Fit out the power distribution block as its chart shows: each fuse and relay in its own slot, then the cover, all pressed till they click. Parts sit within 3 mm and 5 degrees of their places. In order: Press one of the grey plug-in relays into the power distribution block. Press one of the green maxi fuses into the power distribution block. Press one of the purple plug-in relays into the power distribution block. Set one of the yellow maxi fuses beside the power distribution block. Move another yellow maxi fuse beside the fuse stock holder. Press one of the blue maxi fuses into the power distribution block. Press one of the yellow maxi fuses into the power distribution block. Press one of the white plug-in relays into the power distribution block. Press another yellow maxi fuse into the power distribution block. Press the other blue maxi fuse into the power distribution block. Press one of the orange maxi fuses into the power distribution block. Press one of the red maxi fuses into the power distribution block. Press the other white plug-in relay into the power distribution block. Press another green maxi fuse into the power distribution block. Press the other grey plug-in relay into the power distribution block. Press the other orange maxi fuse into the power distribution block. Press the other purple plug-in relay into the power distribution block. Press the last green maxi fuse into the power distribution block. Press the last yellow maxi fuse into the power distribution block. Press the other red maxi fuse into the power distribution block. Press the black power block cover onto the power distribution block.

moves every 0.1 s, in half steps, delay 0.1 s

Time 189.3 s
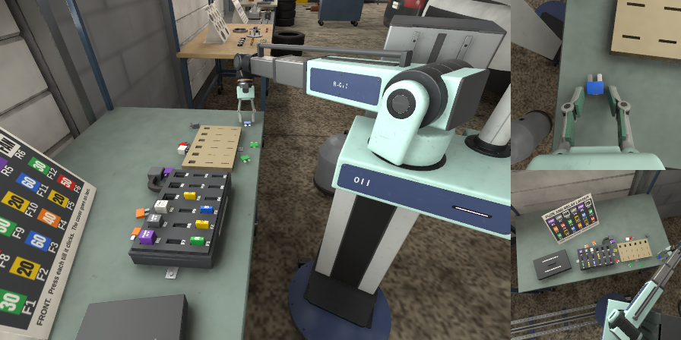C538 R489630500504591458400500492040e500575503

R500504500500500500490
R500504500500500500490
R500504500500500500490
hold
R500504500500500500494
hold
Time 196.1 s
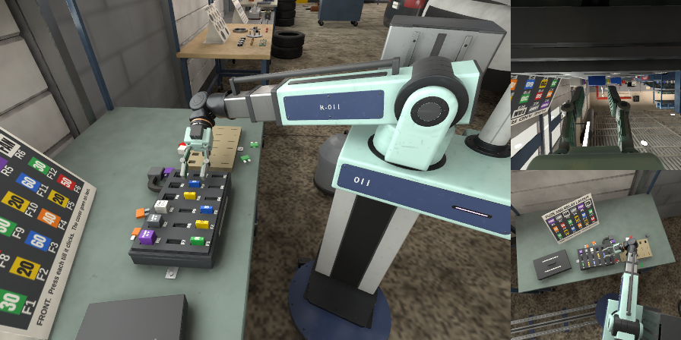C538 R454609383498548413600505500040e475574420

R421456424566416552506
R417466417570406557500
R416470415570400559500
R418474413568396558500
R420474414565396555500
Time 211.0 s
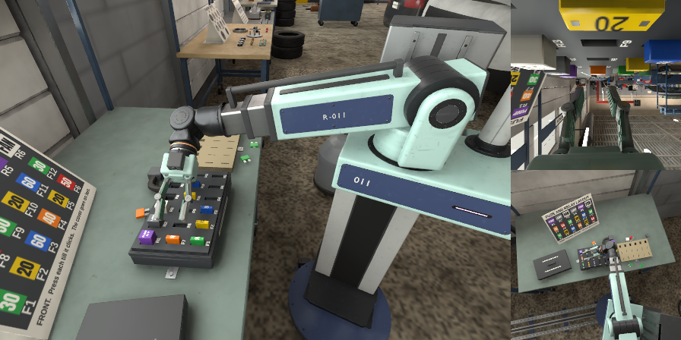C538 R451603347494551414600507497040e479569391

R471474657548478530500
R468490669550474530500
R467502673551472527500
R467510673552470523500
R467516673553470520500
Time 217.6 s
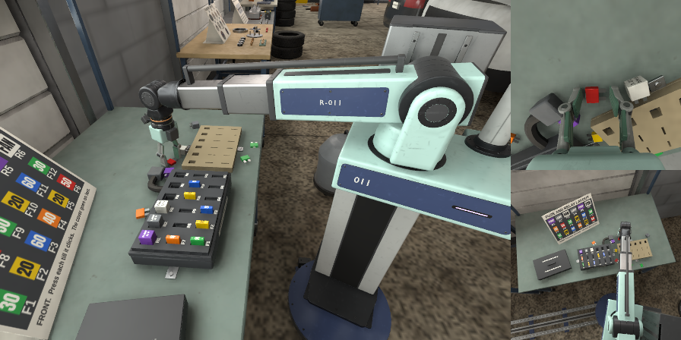C538 R425629429499600502559499581046e449568419

R495444491518582489500
R492452488528608488500
R492462488535624492494
R494474487543630498500
R494480485547630504500
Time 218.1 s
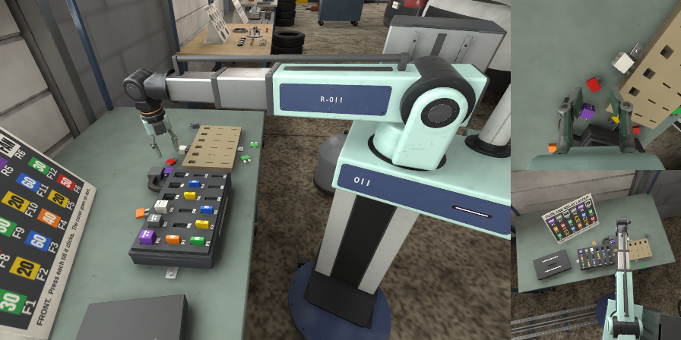C538 R424620427510598515594486530046e441562410

R494488485550624509500
R494494487549612513500
R495506491539586514500
R498516494528558511500
R499516496517532508500
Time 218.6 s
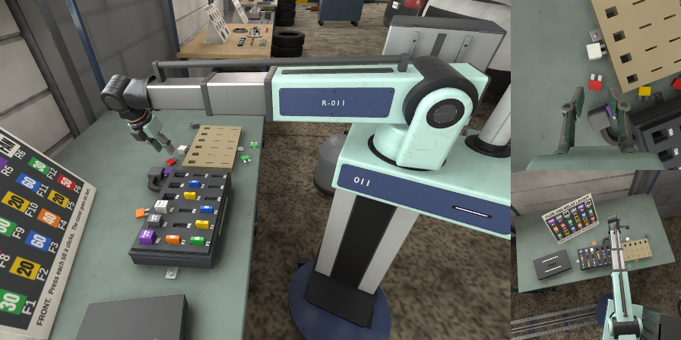C538 R423618425523592532588496452040e434564401

hold
hold
hold
hold
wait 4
R500516500
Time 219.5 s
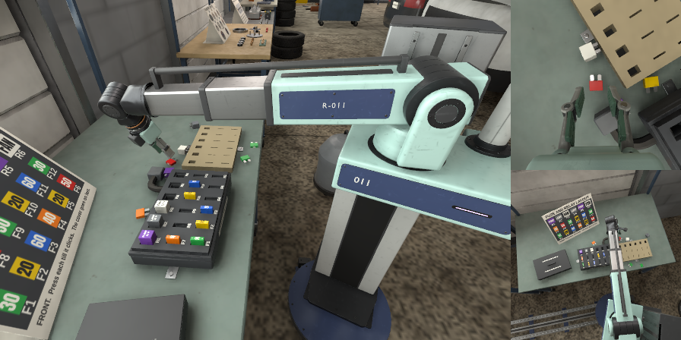C538 R423620424524591535582500443040e434566399

R500534500
R500546500
R500548500
R500542500
R500534500
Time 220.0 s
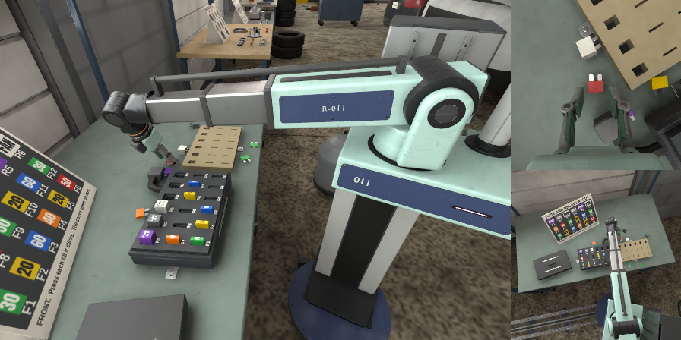C538 R423628424524591535583500443040e434573399

R500522500
R500514500
hold
hold
R500504500500500500485
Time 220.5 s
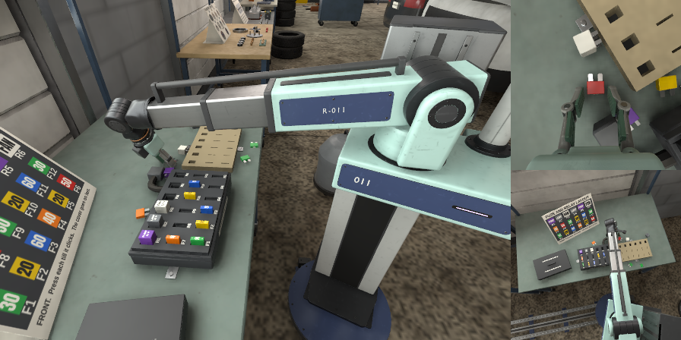C538 R423630424524591535582500443040e434575400

hold
hold
hold
hold
R501504502500500500495
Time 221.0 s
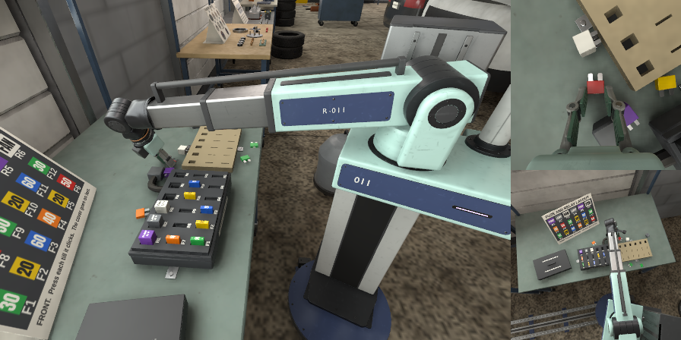C538 R423630424524591535582500443028e434575399

hold
hold
R500486500498500501500
R503462495496500499500
R510428475483496498500
R522404450468492498500
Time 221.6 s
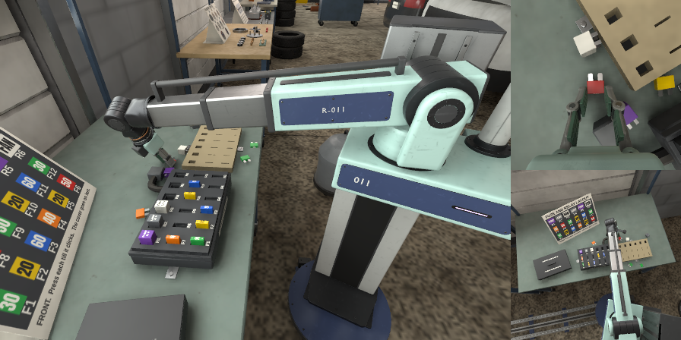C538 R423627424524591534583499444028e434570400

R533402418448488500500
R543412395432484502500
R551432376419480508500
R554448367414478511500
R557460360411478516500
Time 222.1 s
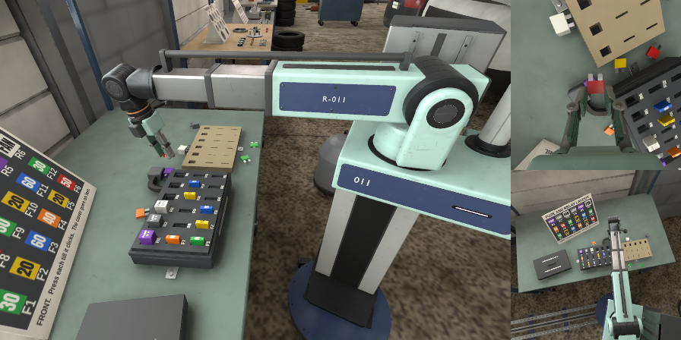C538 R431610405520598498588481456028e445553402

R558468357410480521500
R557474355410482527500
R559480355411484531500
R559488353413486537500
R559494355414490541500
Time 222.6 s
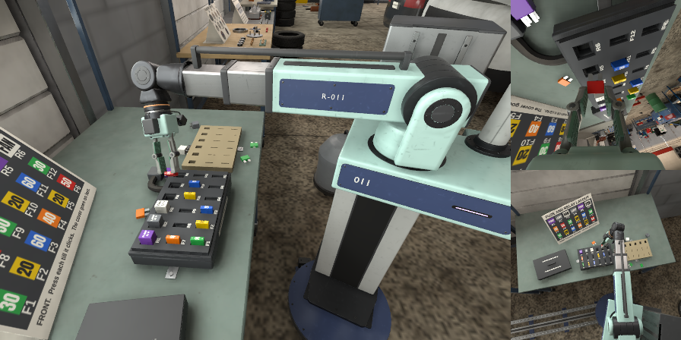C538 R442605377509582444596477483028e463558402

R556502364420496541500
R549510378430500538500
R537522411448502531500
R524530444468502519500
R513526472484502511500
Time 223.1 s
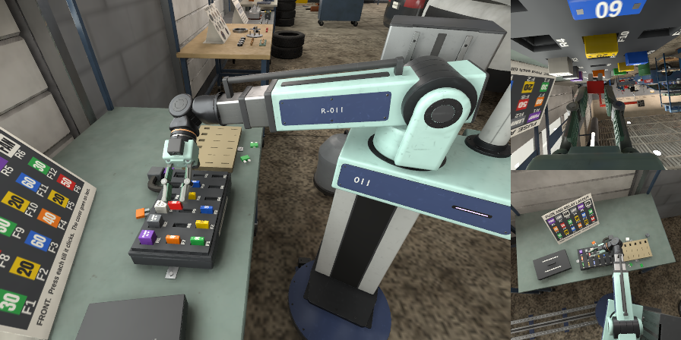C538 R453606352495547412600497493028e480575396

R505516488493500504500
hold
hold
hold
hold
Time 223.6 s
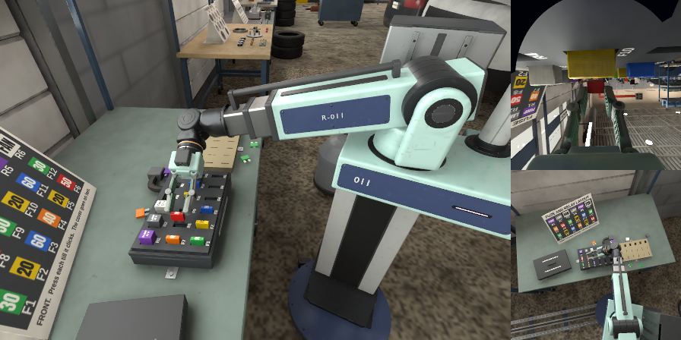C538 R454609350493542410600500493028e481578395

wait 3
R500506500500500500490
R500512500
R500518500
R500524500
R500526500
R500528500
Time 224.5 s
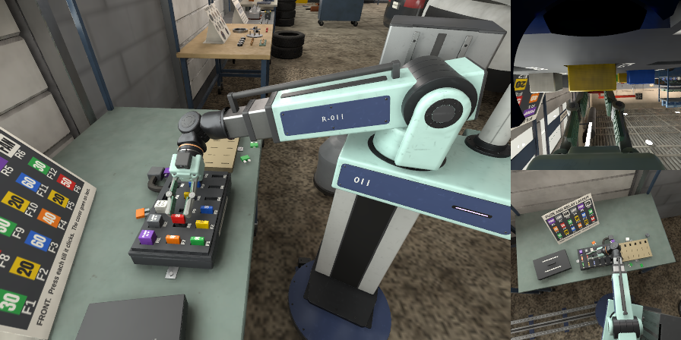C538 R454612350493542410600500493028e481581395

R500528500502500499500
R499532498506500500500
R499530498
R499532498
R499524498
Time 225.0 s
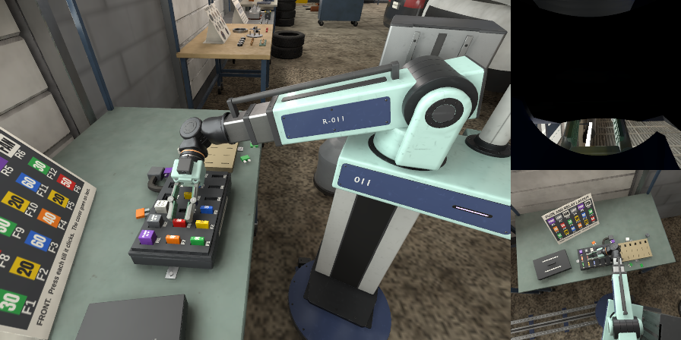C538 R454615350493542409600501492028e481584396

hold
hold
R499512498
R499502498503498497512
R499500498
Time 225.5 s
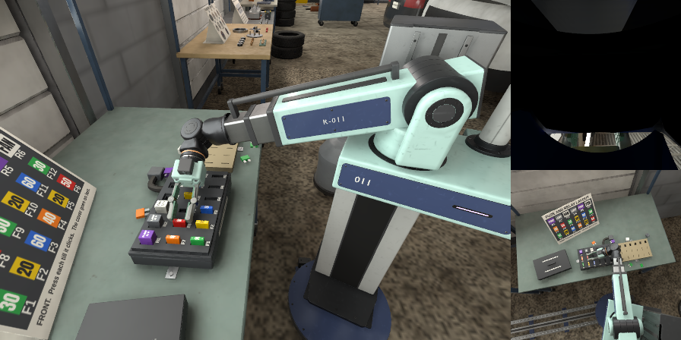C538 R454615350492541409600501492028e481584396

hold
hold
R501494502502500499500
R499478504
R497458511505502495500
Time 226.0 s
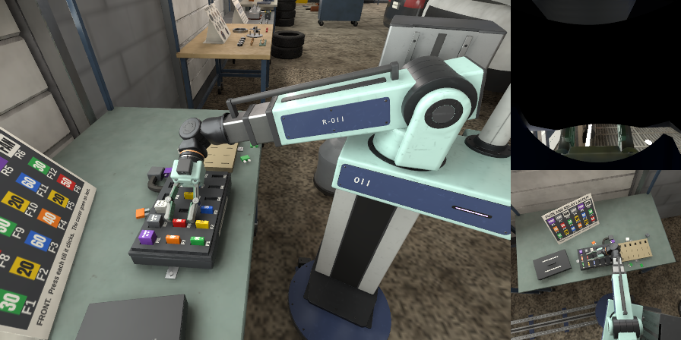C538 R453615350494542410600500493040e480583396

R492442538514510482500
R482438571524518468500
R474452607537528452500
R467470634544536442500
R462486648549544437500
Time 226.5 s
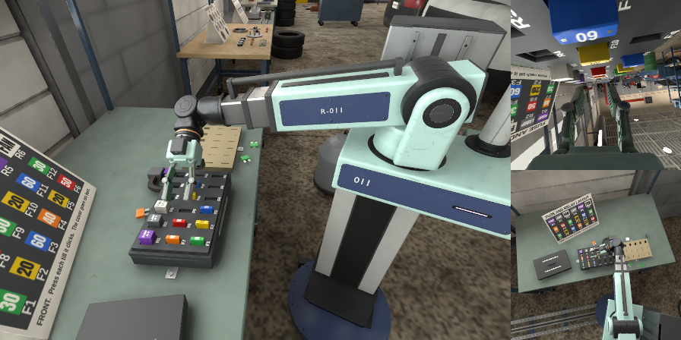C538 R451605362494556417597483481040e477567403

R462498654550548434500
R460504656552552434500
R460510656554554433500
R458514655554556433500
R458518655554558433500
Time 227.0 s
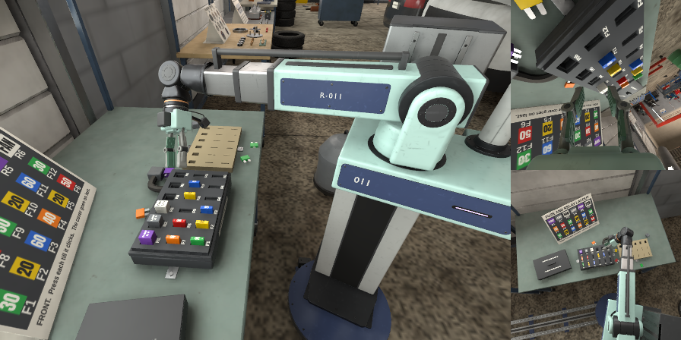C538 R443604393502582443569458441040e463556417

R457522653555560435500
R459526651557562434500
R458532649558564434500
R460536646561564435500
R461544635558560440500
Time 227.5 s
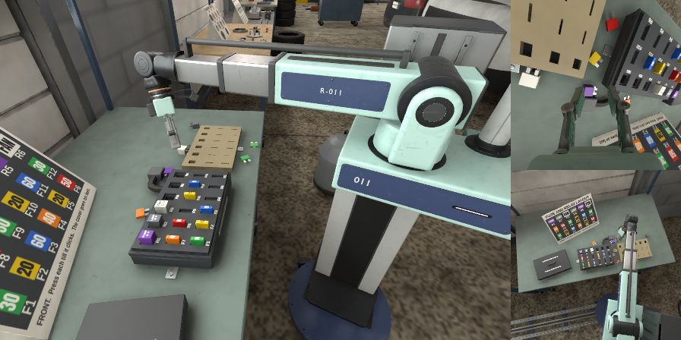C538 R434609423525593472517467407040e441556431

R467550619554554448500
R475550588543542461500
R483546559530528475500
R492532531517516487500
hold
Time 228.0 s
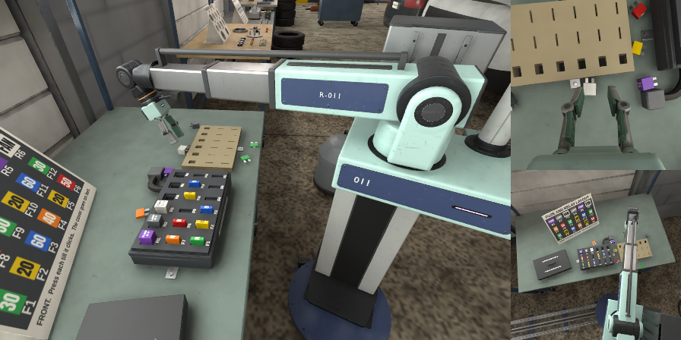C538 R429618443546588488480498402040e425566440

hold
hold
hold
hold
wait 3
R501516502
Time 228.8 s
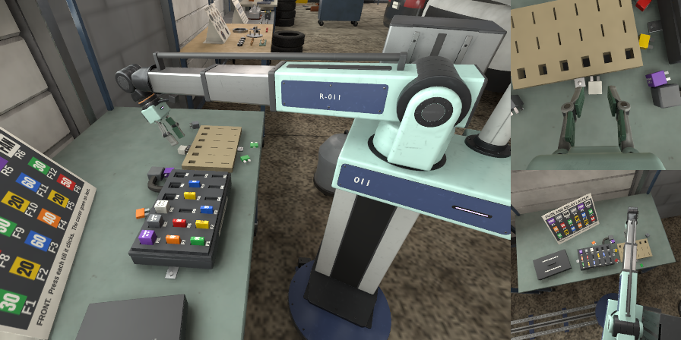C538 R429619444547588489478500402040e425567440

R501532502500502500500
R499546502
R499548502
R499540502
R500532500
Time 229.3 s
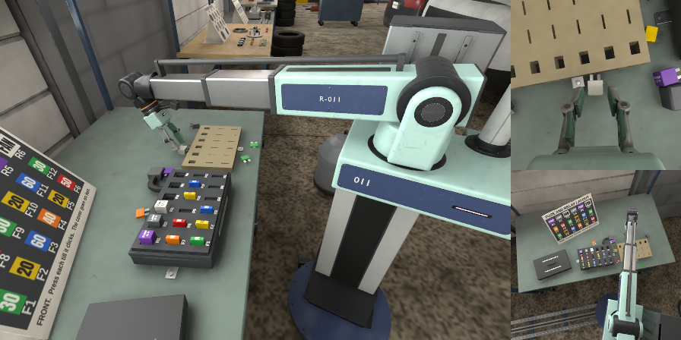C538 R429627444547587489477500403040e424574440

R500522500
R500514500
hold
hold
R500500500500500500479
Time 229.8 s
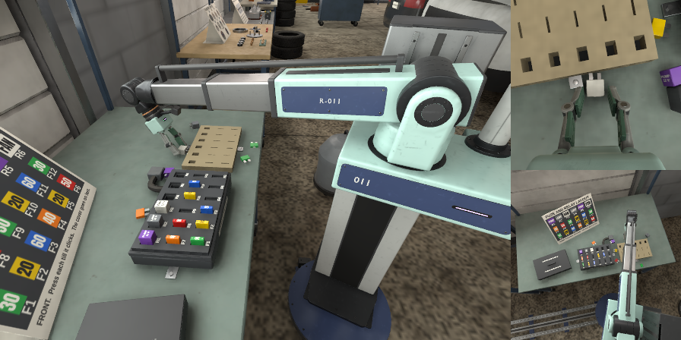C538 R429630444547588489477500403040e424576440

R500500500
hold
hold
hold
hold
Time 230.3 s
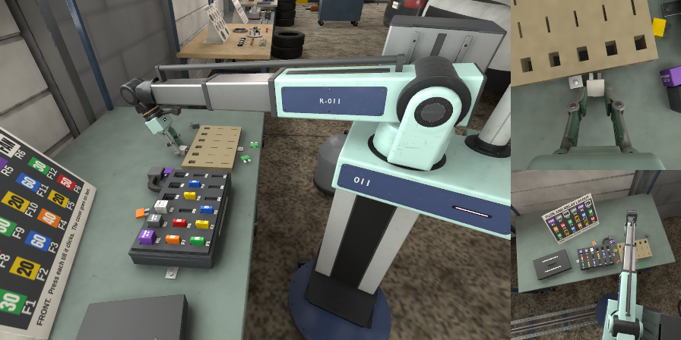C538 R429630444547588489477500403027e424576440

hold
R500500500500500500490
hold
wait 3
R501478498498498501500
R502454493495496504500
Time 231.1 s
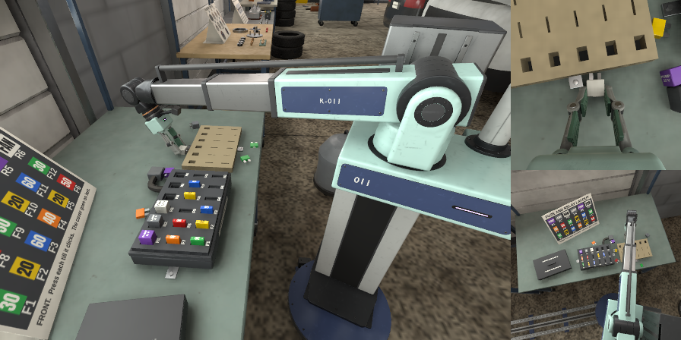C538 R429629444547587489477500403027e424576440

R508422477480482516500
R513402457463466531500
R523406433445448550500
R528422415435434564500
R531444404430426576500
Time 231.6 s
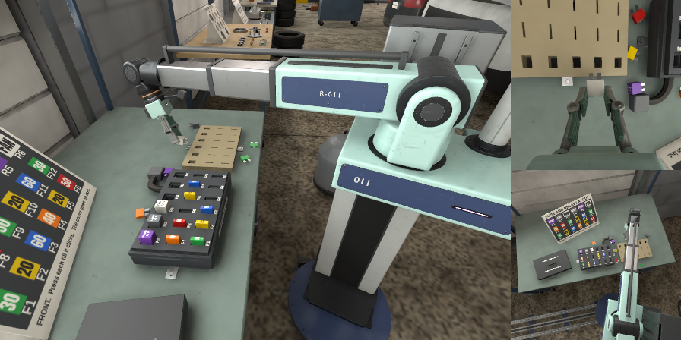C538 R432613435530592475506472404027e437559439

R532460398429422582500
R529470394430422586500
R528478393431422590500
R528484393434424591500
R529490394434426593500
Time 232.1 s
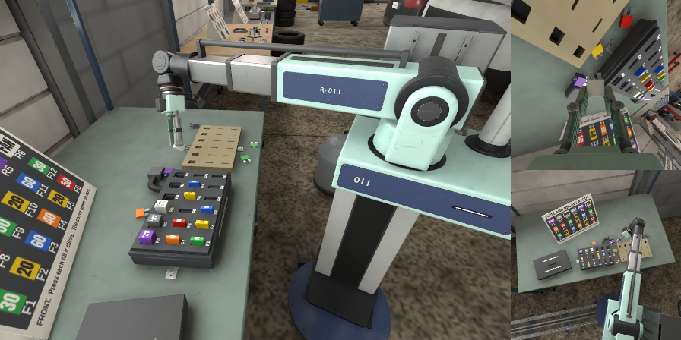C538 R438607414502580440573458446027e459559436

R527496401438432590500
R523504411442440584500
R518514431457456568500
R512520453470470550500
R507518473483484528500
